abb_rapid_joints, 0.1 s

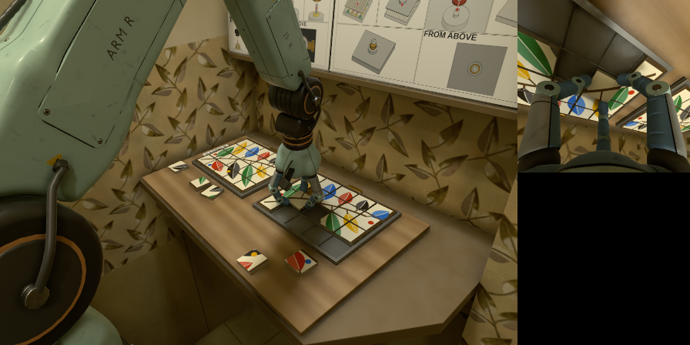R joints 0 35 107 11 23 -82, 494 15 842, 13 7 -99, 31 95 11, 45, tips 0 -29 146, 27 15 146, -28 16 146. Torso joints 276. Base. Camera -68 -288 1294, 70 50 -51, 54 -84 -9
MoveAbsJ [0.4,34.7,107.5,11.0,22.9,-81.9], vmax, fine, tool0;
g_MoveTo 45.2;
Set_thumb [0.0,-28.8,145.7];
Set_index [26.8,14.7,145.7];
Set_middle [-28.4,15.6,145.9];
Set_torso [275.6];
Set_base [0.0,0.0,0.0];

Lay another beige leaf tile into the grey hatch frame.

MoveAbsJ [0.2,35.0,107.6,10.2,22.1,-81.0], vmax, fine, tool0;
g_MoveTo 30.2;
Set_thumb [0.0,-19.0,142.7];
Set_index [11.1,9.2,140.6];
Set_middle [-11.3,6.5,139.9];
Set_base [-0.1,0.0,0.0];
